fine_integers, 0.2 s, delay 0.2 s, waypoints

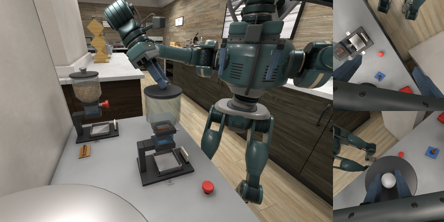R 476 -245 340, -15 55 -82, 96 27 1, 28. L 395 -37 376, 0 0 -100, 0 100 0, 110. Base. Camera 864 -44 461, -80 -40 -44, -44 90 1
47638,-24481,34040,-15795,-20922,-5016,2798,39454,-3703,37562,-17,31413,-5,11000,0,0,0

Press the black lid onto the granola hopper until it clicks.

47645,-24462,33156,-15773,-20912,-5017,26,39467,-3702,37497,-16,31416,-1,11000,-2,-10,5
